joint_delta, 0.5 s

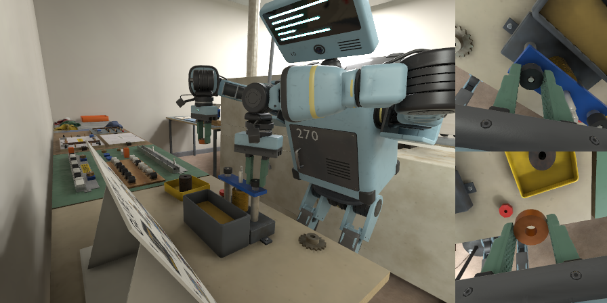R joints 134 54 -103 115 104 -89 58, 439 -258 207, 0 0 -100, 1 -100 0, 37. L joints 123 22 -99 99 -81 83 -80, 473 60 153, 1 -1 -100, 43 -90 1, 25. Torso joints 448. Base. Camera 873 472 369, -58 -78 -24, -80 59 2

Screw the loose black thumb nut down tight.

R500500500500500500500492 L501500499500500499517514 B500500500
